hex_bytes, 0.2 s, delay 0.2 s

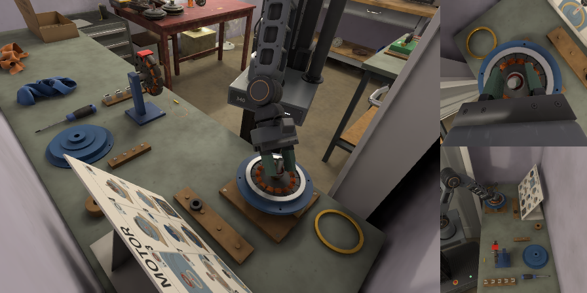R 167 427 389, 23 70 -67, -95 0 -32, 42. Base. Camera 547, 4 68 73, 100 -5 0

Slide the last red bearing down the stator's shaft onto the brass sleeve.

84E7F67B68008008008EA800800800
